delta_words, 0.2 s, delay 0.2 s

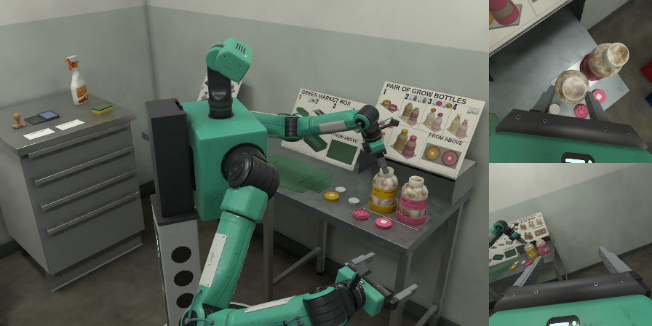R 314 703 848, 80 7 60, 59 12 -80, 110. L 494 790 1558, 38 93 0, -1 0 -100, 62. Base. Camera 968, -1 44 90, 100 2 0

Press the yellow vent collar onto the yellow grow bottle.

R left 1 tipaway 0 L left 71 up 21 away 62 ccw 2 open 4 B500500500
